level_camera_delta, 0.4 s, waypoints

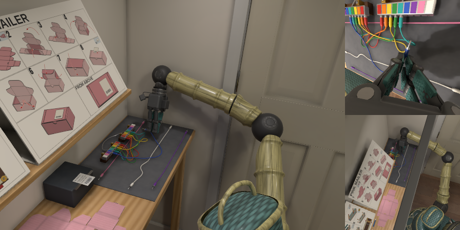R -42 712 1166, -11 90 -41, 47 42 78, 6. Base. Camera 763, 3 48 88, 100 -6 0

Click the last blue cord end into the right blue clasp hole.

R466512509491473504494 B500500500
